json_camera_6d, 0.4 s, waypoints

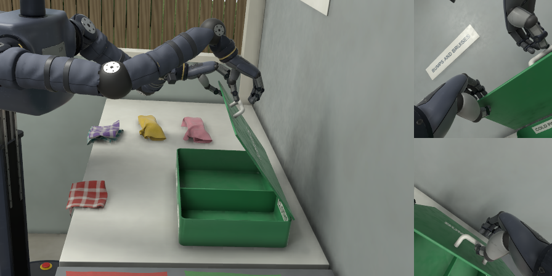R 109 -119 1493, -4 92 39, 99 -1 12, 26, tips 15 26 124, 21 67 125, 4 67 125, -12 67 122, -28 69 109. L 60 -163 1668, 68 63 36, -72 66 20, 23, tips 15 -28 124, 21 -65 125, 4 -66 125, -12 -67 122, -28 -68 109. Base. Camera 832, 8 -92 -39
{"right": {"position": [0.109, -0.119, 1.493], "rotation": [-0.113, -0.397, 0.911, 0.993, -0.006, 0.121], "gripper": 0.026, "thumb": [0.015, 0.026, 0.124], "index": [0.021, 0.067, 0.125], "middle": [0.004, 0.067, 0.125], "ring": [-0.012, 0.067, 0.122], "little": [-0.028, 0.069, 0.109]}, "left": {"position": [0.060, -0.163, 1.668], "rotation": [0.114, 0.400, -0.910, -0.722, 0.662, 0.201], "gripper": 0.023, "thumb": [0.015, -0.028, 0.124], "index": [0.021, -0.065, 0.125], "middle": [0.004, -0.066, 0.125], "ring": [-0.012, -0.067, 0.122], "little": [-0.028, -0.068, 0.109]}, "base": [0.000, 0.000, 0.000]}

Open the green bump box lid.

{"right": {"position": [0.096, -0.139, 1.473], "rotation": [-0.114, -0.397, 0.911, 0.993, -0.005, 0.122], "gripper": 0.025, "thumb": [0.015, 0.026, 0.124], "index": [0.022, 0.066, 0.125], "middle": [0.004, 0.066, 0.125], "ring": [-0.013, 0.067, 0.122], "little": [-0.028, 0.069, 0.109]}, "left": {"position": [0.060, -0.164, 1.667], "rotation": [0.115, 0.398, -0.910, -0.721, 0.663, 0.199], "gripper": 0.022, "thumb": [0.015, -0.029, 0.124], "index": [0.021, -0.065, 0.125], "middle": [0.004, -0.066, 0.125], "ring": [-0.012, -0.066, 0.121], "little": [-0.028, -0.069, 0.109]}, "base": [0.000, 0.000, 0.000]}
